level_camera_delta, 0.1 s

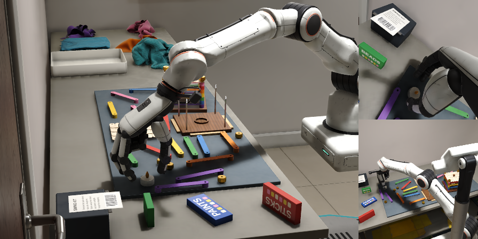R -84 654 1359, 8 100 0, -97 7 -25, 56, tips 21 28 176, 34 105 178, 9 105 178, -14 57 94, -31 55 85. Base. Camera 711, 0 36 93, 100 0 0

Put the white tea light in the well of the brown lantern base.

R497501498499500501501t500500500i500500500m500500500r500500500l501500500 B500500500
